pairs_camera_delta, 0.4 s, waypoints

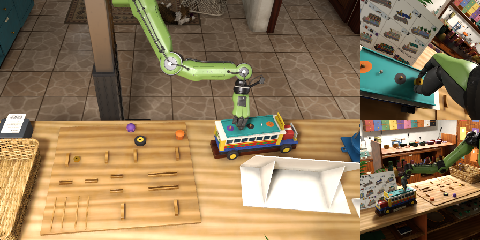R 249 18 1405, -5 66 75, -6 74 -67, 11, tips 15 29 124, 16 65 126, 6 45 69, -10 42 61. Base. Camera 1172, 4 -70 -72

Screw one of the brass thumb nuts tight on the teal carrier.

position x=+1 y=-1 z=+0 rotation rx=+0.0 ry=+0.0 rz=+0.1 grip=+1 thumb thumb_x=-13 thumb_y=+1 thumb_z=+0 index index_x=+12 index_y=+0 index_z=+0 middle middle_x=+0 middle_y=+0 middle_z=-1 ring ring_x=+0 ring_y=+0 ring_z=+0 | base forward=+0 left=+0 turn_left=+0.0
